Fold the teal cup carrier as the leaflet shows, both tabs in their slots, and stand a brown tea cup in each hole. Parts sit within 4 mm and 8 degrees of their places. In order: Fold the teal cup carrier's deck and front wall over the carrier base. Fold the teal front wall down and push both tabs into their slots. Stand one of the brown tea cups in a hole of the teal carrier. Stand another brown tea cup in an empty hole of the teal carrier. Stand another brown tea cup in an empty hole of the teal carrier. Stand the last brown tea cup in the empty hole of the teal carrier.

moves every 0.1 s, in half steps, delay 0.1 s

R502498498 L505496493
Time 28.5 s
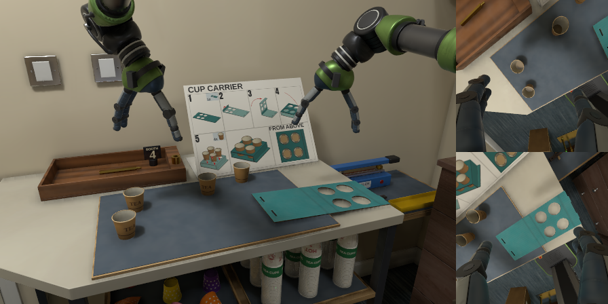C522 R559555449494599509598507482126t500425646i512574647m488574647e607503358 L453549422496599510592508462126t500575645i512426647m488426647e477458352

hold
hold
hold
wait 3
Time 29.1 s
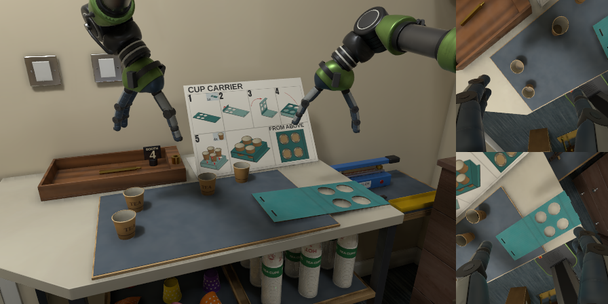C522 R559555449494599509598507482126t500425646i512574647m488574647e607503358 L453549422496599510592508462126t500575645i512426647m488426647e477457353

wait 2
R501498496t500501500i500499500m500499500 L507496493t500499500i500501500m500501500e503512495
R504500487501496504500t500509500i500491500m500491500 L525502492500496500500t500491500i500509500m500509500e522558476
R508502476499494506500t500512500i500488500m500488500 L547510490500490500500t500488500i500512500m500512500e538590463
R511502470498490511500t500511499i500489499m500489499 L565516487498486498500t500489500i500511500m500511500e548592459
R514504465498490511500t500510499i500490499m500490499 L575518485498484498500t500489500i500511500m500511500e547578464
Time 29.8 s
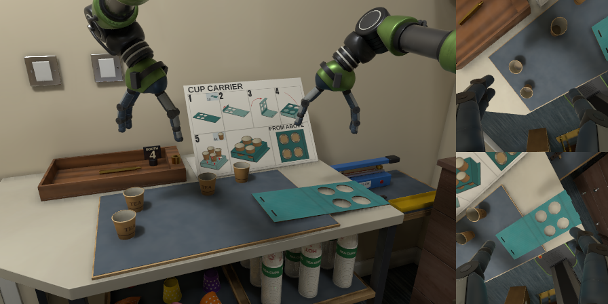C522 R559555448493599508598509484115t500433646i512565647m488565647e608503357 L456550422496599510593508464115t500567646i512434647m488434647e480465349

R519506456496486515500t500511500i500489500m500489500 L593526486498480498500t500489500i500511500m500511500
R520508448497482517500t500512500i500488500m500488500 L614534489497476496500t500489500i500511500m500511500
R522510439495480521500t500512500i500488500m500488500 L628540489497472496500t500489500i500511500m500511500
R524510435495480521500t500512500i500488500m500488500 L634542488497470496500t500489497i500511496m500511496
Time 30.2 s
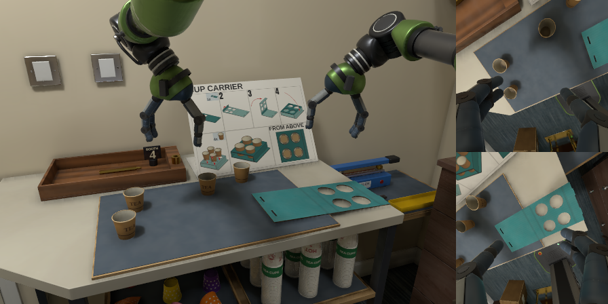C522 R562556441485599506598516491088t500447646i512552647m488552647e611506352 L470554420496600508596506474089t500554646i512448647m488448647e490479342

R525510433495478521500t500512500i500488500m500488500 L636542487497470496500t500489492i500511491m500511491
R525510433495478521500t500512500i500488500m500488500 L638542487497470496500t500488486i500513485m500513485
R524510435495478521500t500512500i500488500m500488500 L638542487497470496500t500488487i500512488m500512488
R524510435495478521500t500512500i500488500m500488500 L636544487497470496500t500489492i500511493m500511493
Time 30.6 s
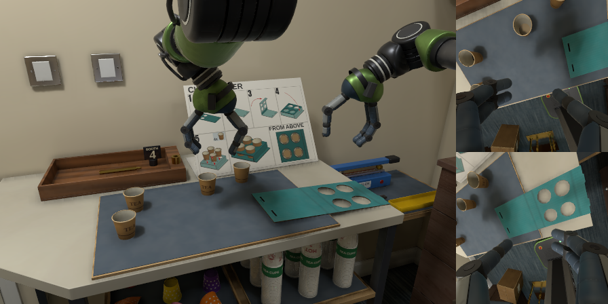C522 R565558430472596501596528502059t500462645i512537647m488537647e614508345 L492561419496600505599504491058t500539638i512464638m488464638e501489335

R524510435495478521500t500503500i500498500m500498500 L636544487497470494500t500489496i500510497m500510497
R524510435495478521500t500511497i500492498m500492498 L634544488497472494500t500491498i500506499m500506499
R522510436493480521500t500502500i500498500m500498500 L636542487497472494500t500494499i500506499m500506499
R522510436493480521500t500509498i500492499m500492499 L634542488497470496500t500498499i500502499m500502499
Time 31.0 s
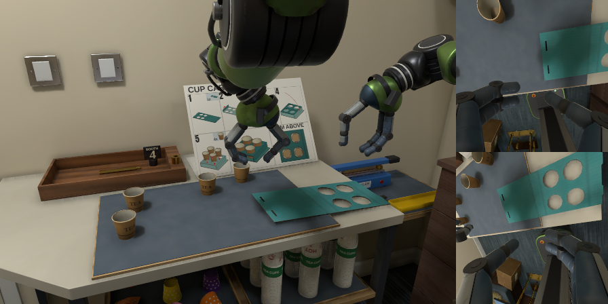C522 R569560420461592495591539513039t500472645i512528646m488528646e617509339 L515569417497600502600502508032t500525630i512476631m488476631e511495330

R521510434493478521500t500500501i500499501m500499501 L636542487499470496500t500495498i500504499m500504499
R522510437495480521500t500505499i500496499m500496499 L628542489499472496500t500499500i500501500m500501500
R515508455496484515500t500498502i500501501m500501501 L592530491499480496500t500496499i500503500m500503500
R508504474t500498501 L550514494t500501501i500500501m500500501
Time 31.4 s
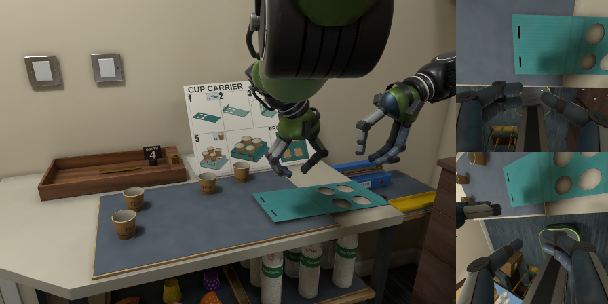C522 R572562409451586487583551522029t500477644i512523646m488523646e618510335 L537576415499600500597501524024t500521628i512479630m488479630e519497327

hold
hold
hold
hold
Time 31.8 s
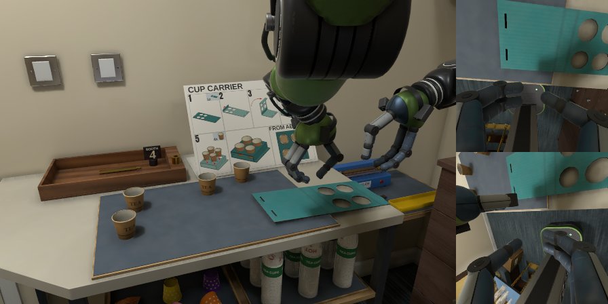C522 R574562406449584484581554525032t500475645i512524647m488524647e618510334 L544578415500600500596500529024t500521629i512480631m488480631e521497327

hold
hold
R501498496 L499498494
hold
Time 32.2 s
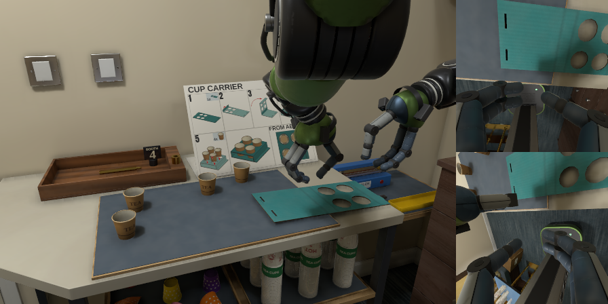C522 R574562406449584484581554525032t500475645i512524647m488524647e618510334 L544578415500600500596500529024t500521629i512480631m488480631e521497327

hold
R499498496
hold
hold
B502497500
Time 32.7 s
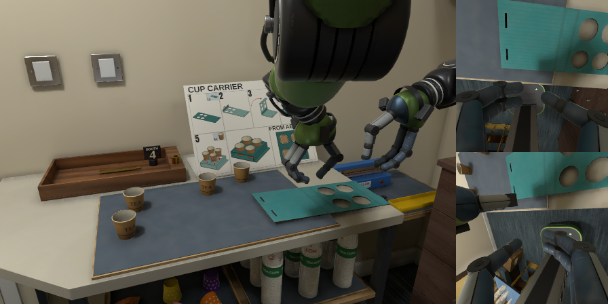C522 R574562406449584484581554525032t500475645i512524647m488524647e618510334 L543578414500600500596500529024t500521629i512480631m488480631e521497326

B507488500
B514475500
B521463500
B526454500
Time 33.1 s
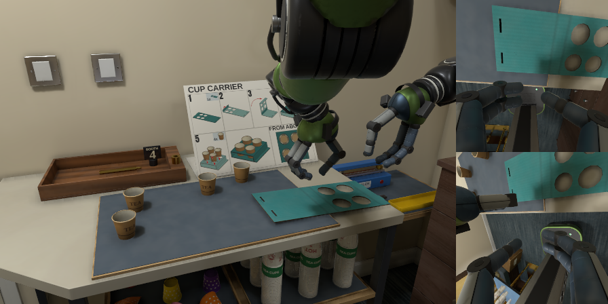C522 R577561411449585485581553525032t500475645i512524647m488524647e622510339 L547578420501600501596499529024t500521629i512480631m488480631e524497331

B528449500
B529448500
B528451500
B524458500
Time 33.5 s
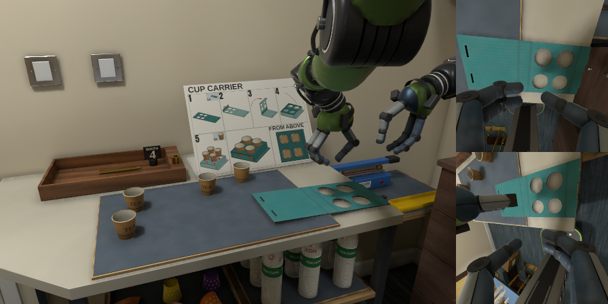C522 R594563434449584484581554524032t500475645i512524647m488524647e636510358 L564578442500600500596500529024t500521629i512480631m488480631e539497351

B518468500
B511480500
B505492500
hold
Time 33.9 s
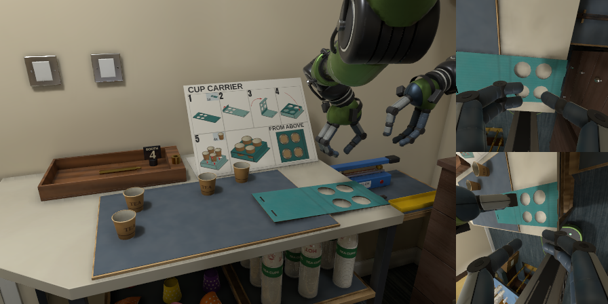C522 R602562444449584484581554525032t500475645i512524647m488524647e646510371 L572578453500600500596500529024t500521629i512480631m488480631e548498363

hold
hold
hold
hold
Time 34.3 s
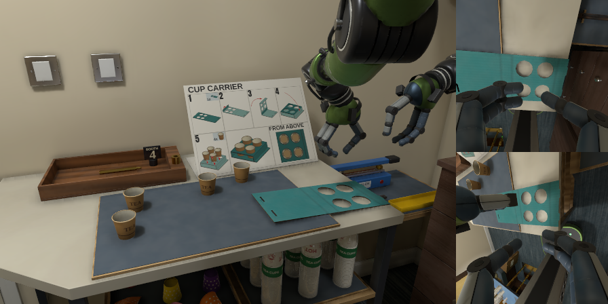C522 R601562443449585484581553525032t500475645i512524647m488524647e646510371 L570578451500600500596500529024t500521629i512480631m488480631e549497364

hold
hold
R497496494
hold
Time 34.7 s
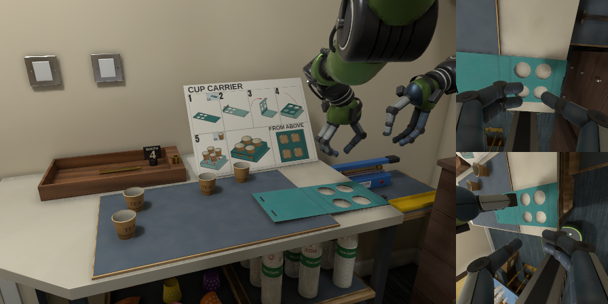C522 R602562444449584484581554525032t500475645i512524647m488524647e646510372 L571578452500600500596500529024t500521629i512480631m488480631e549497364

hold
hold
hold
R500500498 L500500498
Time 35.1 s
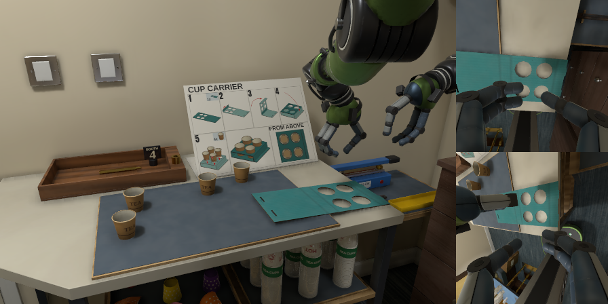C522 R601562444449584484581554525032t500475645i512524647m488524647e646510371 L571578452500600500596500529024t500521629i512480631m488480631e549497364

R500510498e500512502 L500510498e500510502
R499526496e500528502 L499526496e500526502
R499546496e501544504 L499546496e501542504
R499558496e501552504 L499558496e499548506
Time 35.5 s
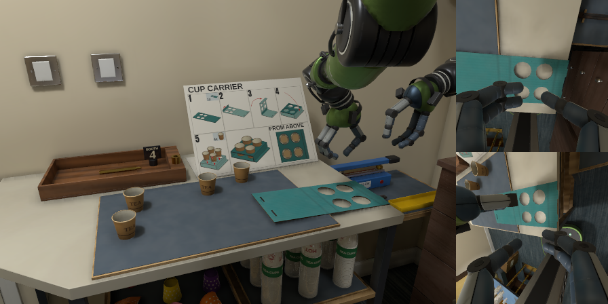C522 R601565444449584484581554525032t500475645i512524647m488524647e646512371 L571581452500600500596500529024t500521629i512480631m488480631e549499364

R500562498e499554504 L500562498e499550508
R500560498e501554504 L500560498e499550506
R500548498e500554502 L500548498e500554502
R500530498e500546500 L500530498e500548498
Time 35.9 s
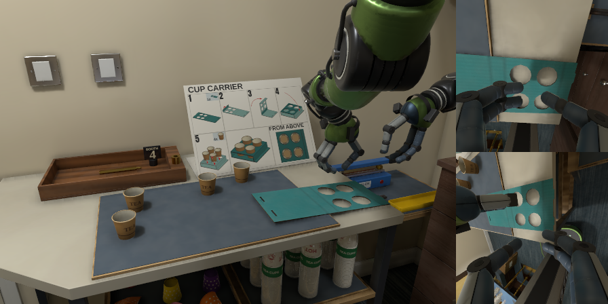C522 R601575444449584484581554525032t500475645i512524647m488524647e646520372 L571591452500600500596500529024t500521629i512480631m488480631e549507365

hold
hold
L499500496
hold
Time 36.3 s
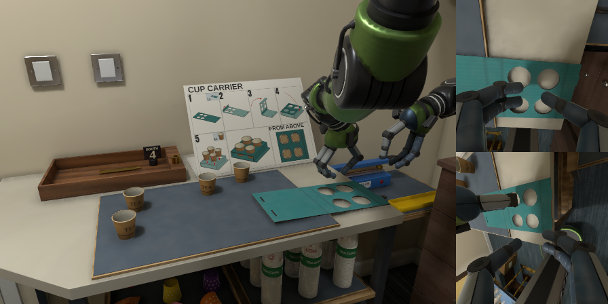C522 R601578444449584484581554525032t500475645i512524647m488524647e646526371 L571594452500600500596500529024t500521629i512480631m488480631e549513364

hold
L498526500498498502500
L498552502499498506500
L500562502499498506500
L500554502
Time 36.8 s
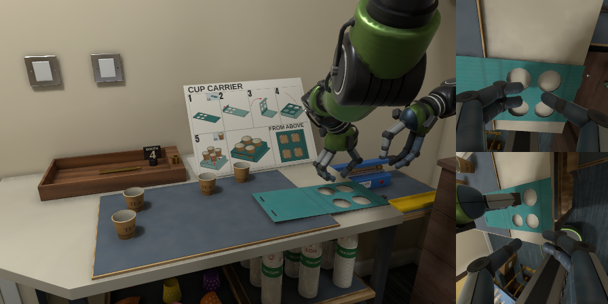C522 R601578444449584484581554525032t500475645i512524647m488524647e646526371 L571598452499600499595501530024t500521629i512480631m488480631e549512366

L500540500501500504500
L498530498500500502500
hold
L499508496
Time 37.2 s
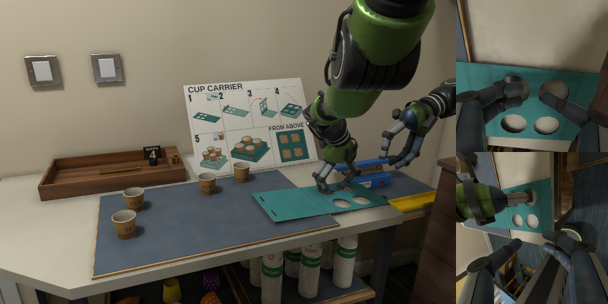C522 R601578444449584484581554525032t500475645i512524647m488524647e646526371 L571606453496600499595504530024t500521629i512480631m488480631e550507372

hold
Lt500496501i500504500m500504500
Lt500496501i500505500m500505500
Lt500496501i500505500m500505500
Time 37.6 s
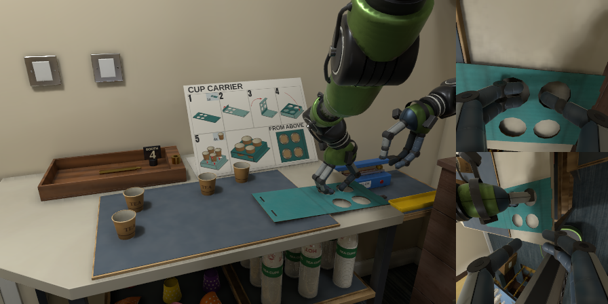C522 R601578444449584484581554525032t500475645i512524647m488524647e646526371 L571607453497600499595504530023t500520629i512480631m488480631e550506374

Lt500495500i500505500m500505500
Lt500495500i500505500m500505500
Lt500501500i500505500m500501500
Lt500499499i500501499m500501499
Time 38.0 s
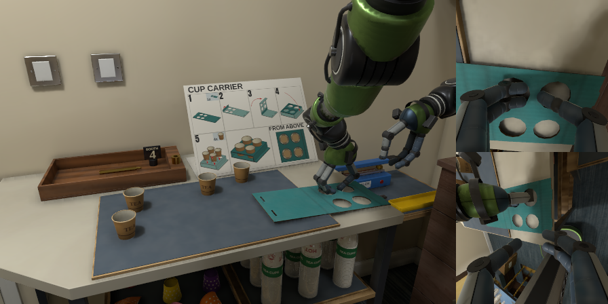C522 R601578444449584484581554525032t500475645i512524647m488524647e646526371 L571607453497600499595503530012t500515630i512486631m488486631e550506374

Lt500497498i500502498m500503498
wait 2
L497498496
L497492496501500494500
L497482496504500489500
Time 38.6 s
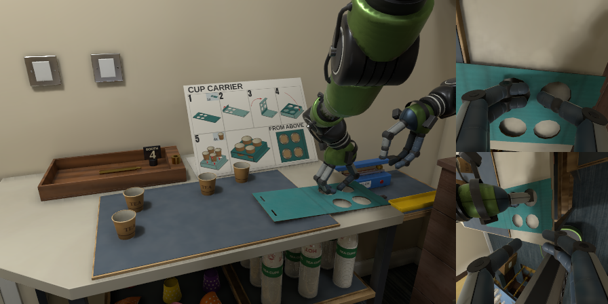C522 R601578444449584484581554525032t500475645i512524647m488524647e646526371 L571607453497600499595504530011t500515629i512487630m488486630e550506374

L495470497506500485500
L495460495507500483500
L493456495507500481500
L495454495507500481500
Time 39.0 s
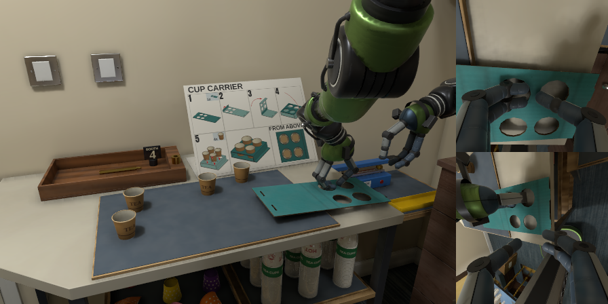C522 R601578444449584484581554525032t500475645i512524647m488524647e646526371 L571602453505600502595495530009t500513628i512488630m488487630e548510369

L495454497505500481500
L493458497505500481500
L495470497
L497482496
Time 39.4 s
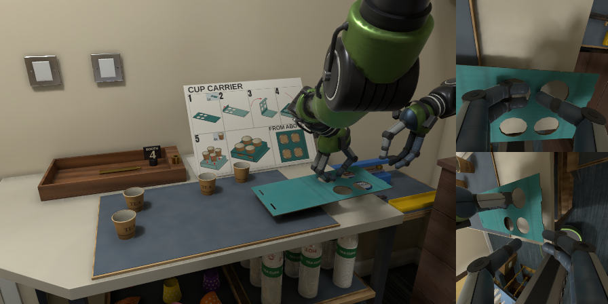C522 R601578444449584484581554525032t500475645i512524647m488524647e646526371 L570595453516599505594483530009t500513628i512487630m488487630e545514363

hold
hold
hold
R485536496500498502500
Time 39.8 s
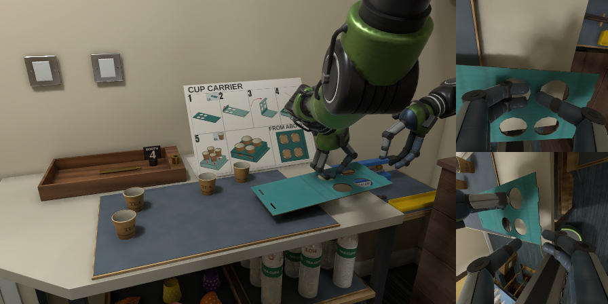C522 R601578444449584484581554525032t500475645i512524647m488524647e646526371 L570594452518598506594482530009t500513628i512487630m488487630e545514362

R473568496498496502500t500504500i500495500m500495500
R468578493498496502500t500505500i500494500m500494500
R472560492t500505500i500494500m500494500
R481532493502500498500t500505500i500494500m500494500
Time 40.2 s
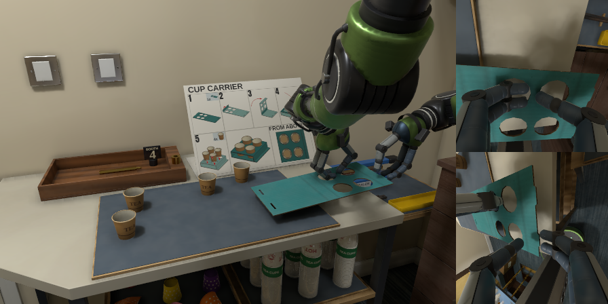C522 R597587443448584482580555526024t500479645i512520647m488520647e645526374 L570594452518598505594482530009t500513628i512488630m488487630e545514362

R489510494503500493500t500505500i500494500m500494500
R495498495505500491500t500505500i500494500m500494500 Li500501500m500501500
R497494496504500489500t500505500i500494500m500494500 L499496496t500501500i500499500m500499500
R497492496504500489500t500505500i500494500m500494500 L500494498t500503500i500497500m500498500
